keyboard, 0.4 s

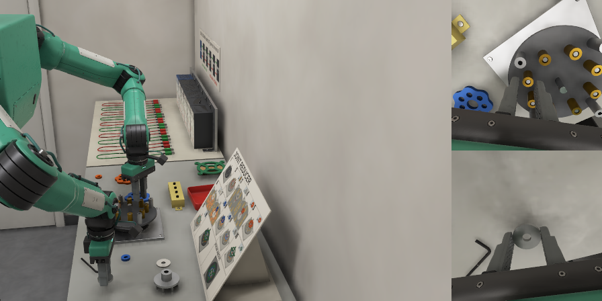R -306 798 1125, 0 100 0, 6 0 -100, 39. L -271 753 1500, 0 100 0, -54 1 -84, 23. Base. Camera 843, 0 37 93, 100 -1 0

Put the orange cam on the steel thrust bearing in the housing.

R> d4 r40 w103 q1 x10 L> a41 r14 w63 e12
